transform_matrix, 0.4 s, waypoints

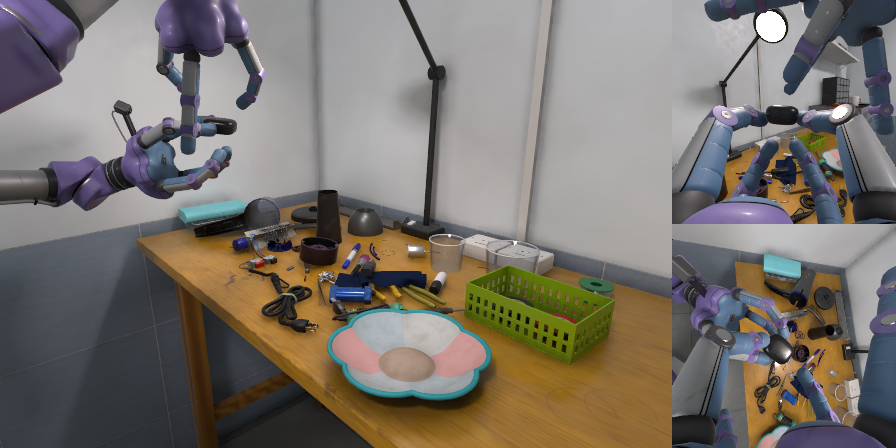R 785 -50 347, 46 35 -81, 47 -87 -11, 63, tips 0 -41 179, 146 0 157, 0 42 179, -144 0 160. L 793 -32 265, 46 -84 27, -72 -18 66, 42, tips 0 36 179, 39 -5 179, 0 -25 174, -24 0 174. Camera 242 -645 351, 80 52 -29, 54 -84 -2
right matrix: 0.751 0.472 0.461 0.785 0.334 -0.874 0.352 -0.050 0.570 -0.111 -0.814 0.347; gripper: 0.063; thumb: 0.000 -0.041 0.179; index: 0.146 0.000 0.157; middle: 0.000 0.042 0.179; ring: -0.144 0.000 0.160
left matrix: 0.512 -0.724 0.462 0.793 0.504 -0.182 -0.844 -0.032 0.695 0.665 0.272 0.265; gripper: 0.042; thumb: 0.000 0.036 0.179; index: 0.039 -0.005 0.179; middle: 0.000 -0.025 0.174; ring: -0.024 0.000 0.174

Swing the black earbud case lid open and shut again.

right matrix: 0.751 0.472 0.461 0.784 0.333 -0.875 0.352 -0.049 0.570 -0.111 -0.814 0.338; gripper: 0.064; ring: -0.146 0.000 0.158
left matrix: 0.512 -0.725 0.462 0.793 0.504 -0.182 -0.844 -0.032 0.695 0.665 0.273 0.265; gripper: 0.027; thumb: 0.000 0.027 0.176; index: 0.027 0.006 0.174; middle: 0.000 -0.027 0.174; ring: -0.025 0.000 0.174
